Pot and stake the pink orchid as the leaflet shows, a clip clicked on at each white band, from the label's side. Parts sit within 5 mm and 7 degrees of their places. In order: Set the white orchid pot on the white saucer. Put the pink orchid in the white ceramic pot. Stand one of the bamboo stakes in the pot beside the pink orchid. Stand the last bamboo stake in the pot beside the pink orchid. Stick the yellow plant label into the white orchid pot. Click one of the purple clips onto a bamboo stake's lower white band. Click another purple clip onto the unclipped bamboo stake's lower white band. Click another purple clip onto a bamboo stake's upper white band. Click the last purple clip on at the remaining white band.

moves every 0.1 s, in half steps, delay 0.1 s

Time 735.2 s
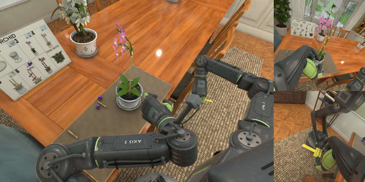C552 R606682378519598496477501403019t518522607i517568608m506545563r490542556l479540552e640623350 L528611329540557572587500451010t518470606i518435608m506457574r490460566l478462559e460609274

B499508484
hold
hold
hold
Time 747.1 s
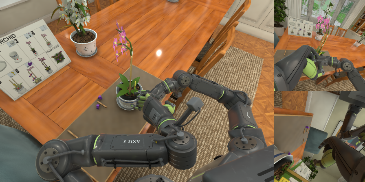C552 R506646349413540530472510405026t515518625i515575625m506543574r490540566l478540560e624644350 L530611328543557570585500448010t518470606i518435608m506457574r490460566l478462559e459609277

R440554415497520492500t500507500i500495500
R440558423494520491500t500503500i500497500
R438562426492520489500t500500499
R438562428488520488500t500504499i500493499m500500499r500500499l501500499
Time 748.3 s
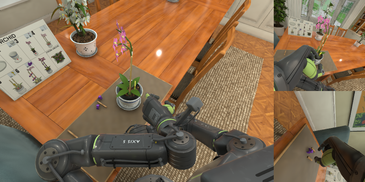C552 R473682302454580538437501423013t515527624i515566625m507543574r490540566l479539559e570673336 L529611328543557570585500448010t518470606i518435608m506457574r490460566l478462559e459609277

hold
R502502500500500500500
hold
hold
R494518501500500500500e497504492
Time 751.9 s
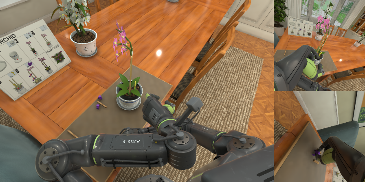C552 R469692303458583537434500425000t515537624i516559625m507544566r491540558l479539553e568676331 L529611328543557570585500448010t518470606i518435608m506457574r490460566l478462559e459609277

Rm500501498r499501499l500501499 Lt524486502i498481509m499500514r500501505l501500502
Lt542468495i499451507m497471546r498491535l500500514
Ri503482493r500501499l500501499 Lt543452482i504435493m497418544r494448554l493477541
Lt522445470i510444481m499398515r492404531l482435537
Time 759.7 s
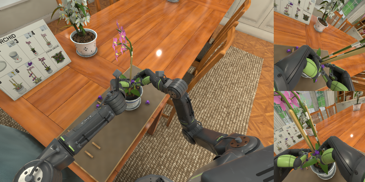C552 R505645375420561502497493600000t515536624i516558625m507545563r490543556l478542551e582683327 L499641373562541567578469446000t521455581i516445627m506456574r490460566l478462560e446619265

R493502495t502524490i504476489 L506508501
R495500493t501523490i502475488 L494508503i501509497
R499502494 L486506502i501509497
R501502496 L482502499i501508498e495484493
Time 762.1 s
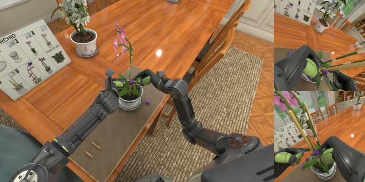C552 R506644374420560501496493600002t516535624i516559625m507545563r490543556l478542551e583683327 L493641374564541565577469445000t521455580i517452625m506456574r490460566l478462560e444618262

Rt500491500i500508500m500500502r500499502l500499501
Rt500494500i500505500m500499507r500498506l501498505
Rm500499505r500498504l500498504
R504500497m499499508r500498506
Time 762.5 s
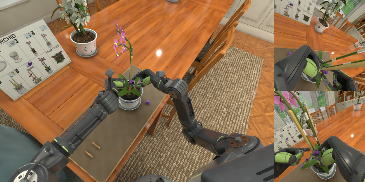C552 R506645374420560501496493600013t515527624i515567625m507544565r490542558l478540552e583683327 L493641374564541565577469445000t521455580i517452625m506456574r490460566l478462560e444618262

R510494498r500499505l501499503
R518488497m499500505l501499503
R528480497
R534478498r500500501l500500502
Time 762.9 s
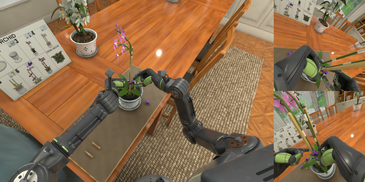C552 R508643374420560501496493600014t515527624i515567625m506543573r490540565l479539557e583683328 L493641374564541565577469445000t521455580i517452625m506456574r490460566l478462560e444618262

R528482497r500500501
R520486497
Rl500501501
hold
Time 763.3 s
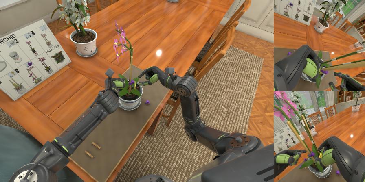C552 R513639374420560501496493600014t515527624i515567625m506543574r490540566l479538559e585681330 L493641374564541565577469445000t521455580i517452625m506456574r490460566l478462560e444618262

R500502498
hold
hold
R508506501508488488500
R518514501518478475500
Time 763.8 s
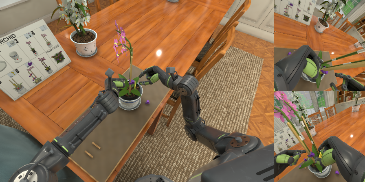C552 R514639374422563500493491599014t515527624i515567625m506543574r490540566l478539560e587680331 L493641374564541565577469445000t521455580i517452625m506456574r490460566l478462560e444618262

R524518500523472468500 L502500498
R526520497524470465500
R526522497524470465500
R525524494527468467500
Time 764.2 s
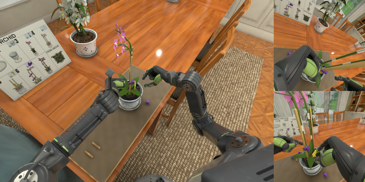C552 R520643375438578497472481594014t515527624i515567625m506543574r490540566l478539560e595677335 L493641374564541565577469445000t521455580i517452625m506456574r490460566l478462560e444618262

R525524492527468469500
R525526490529468468500
R522530488529470468500
R520532486529470468500
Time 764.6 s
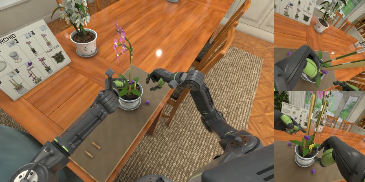C552 R526649373458591502446473579014t515527624i515567625m506543574r490540566l478539560e605673338 L493641374564541565577469445000t521455580i517452625m506456574r490460566l478462560e444618262

R516534487529470470500
R516536487531468470500
R512540486532468472500
R508542486532470472500
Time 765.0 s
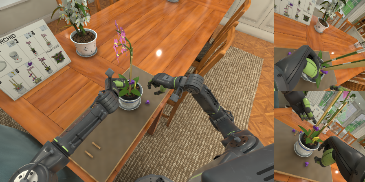C552 R531656372477596516423473558014t515527624i515567625m506543574r490540566l478539560e615669338 L493641374564541565577469445000t521455580i517452625m506456574r490460566l478462560e444618262

R504546487532470472500
R500550488532468472500
R496554490532468472500
R491556494532470474500
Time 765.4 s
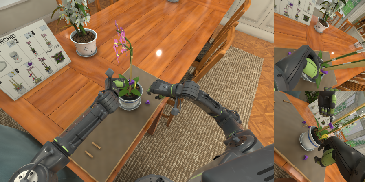C552 R532666370492594534407480532014t515527624i515567625m506543574r490540566l478539560e622667337 L493641374564541565577469445000t521455580i517452625m506456574r490460566l478462560e444618262

R485560497530468474500
R481560497528468473500
R482552501524474477500
R484538501518480485500e487504504
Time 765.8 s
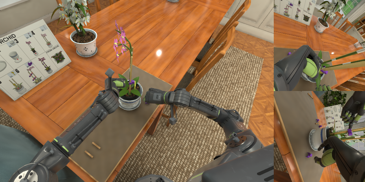C552 R529678371500585553400495507014t515527624i515567625m506543574r490540566l478539560e623666337 L493641374564541565577469445000t521455580i517452625m506456574r490460566l478462560e444618262

R492522499509488492500
hold
hold
hold
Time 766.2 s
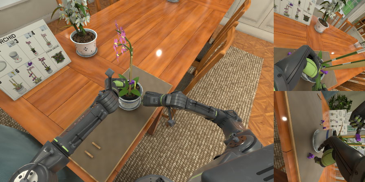C552 R528682371500582558400500499014t515527624i515567625m506543574r490540566l478539560e622667336 L493641374564541565577469445000t521455580i517452625m506456574r490460566l478462560e444618262

hold
hold
hold
R498500498
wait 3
R501512504502502500500
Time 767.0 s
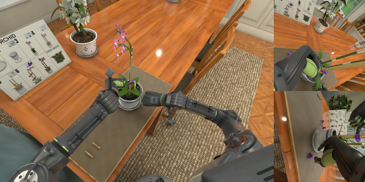C552 R528682371500582557400500499014t515527624i515567625m506543574r490540566l478539560e622667336 L493641374564541565577469445000t521455580i517452625m506456574r490460566l478462560e444618262

R502522512
R503530516500502500500
R503532518500502500500
R503530516
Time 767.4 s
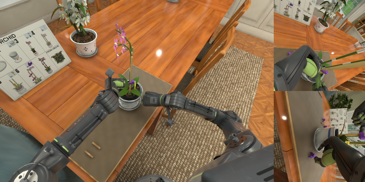C552 R528686374501582558400500501014t515527624i515567625m506543574r490540566l478539560e623668335 L493641374564541565577469445000t521455580i517452625m506456574r490460566l478462560e444618262

R500522514
R500518510
R499516508
R499510504
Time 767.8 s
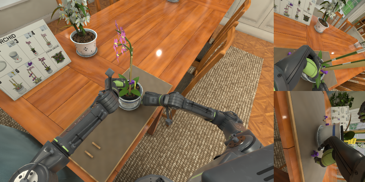C552 R529691377501582558400500501014t515527624i515567625m506543574r490540566l478539560e623668334 L493641374564541565577469445000t521455580i517452625m506456574r490460566l478462560e444618262

R500504500
hold
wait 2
R500502500500498502500t500504500i500495500
R502502502499496504500
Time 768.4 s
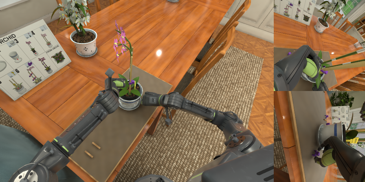C552 R529692378501582558400500501014t515527624i515567625m506543574r490540566l478539560e623669334 L493641374564541565577469445000t521455580i517452625m506456574r490460566l478462560e444618262

R502502502498496502500t500504500i500495500
Rt499504500i500495500
Rt500499500i500499500
Rt501506498i501493497m500500499r500500499l500500499
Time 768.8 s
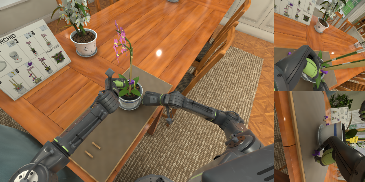C552 R529692379498582557400498499007t515530624i515562626m506543574r490540566l478539560e625668334 L493641374564541565577469445000t521455580i517452625m506456574r490460566l478462560e444618262

Rm500500497r500500497l500500498
Rt501508498i501493498l501500497
Rt500506499m500500497r500500497
Rt501505499i501495499m500500497r500501498l500501498
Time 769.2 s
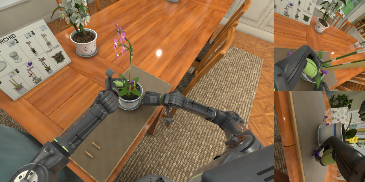C552 R529692378498582557400498499002t515533623i516558624m506544572r490540564l479539558e625668334 L493641374564541565577469445000t521455580i517452625m506456574r490460566l478462560e444618262

Rt501506499i501493498r500501498l500501498
Rt501507498i501492498m500500498r500501498
Rt501509498m500500498
R500502498t502511497i502491497l500500499 L498500498500502500500
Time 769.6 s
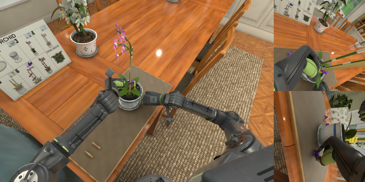C552 R529692379498582557400498499002t515534624i516556624m506544569r490541561l479540555e625668334 L493641374564541565577469445000t521455580i517452625m506456574r490460566l478462560e444618262

R500488498502504498500t502512496i502489496r500500499 L486492511499508496500
R500472498502508498500t502513496i502488496m500500499 L472482523499516492500
R502456500496510501500t502514496i502486495m500500498r499501498l500500499 L467474534500524490500
R506448501493508505500t501509498i501491497m500500497r499501498l500501498 L469468542505528491500
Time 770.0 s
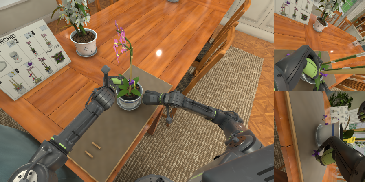C552 R529689379501582558400499502001t515535623i517557625m506544568r490541560l478540554e623667335 L490639377569540561573466440000t521455580i517452625m506456574r490460566l478462560e444616263

R511446502491508508500r500501497 L473466545506528491500
R516442507482514513500m500501497l500501498 L496476535512532488500
R518436511471522521500t502510497r500501498 L520488521519538482500
R519436513466526528500 L532498507521532482500
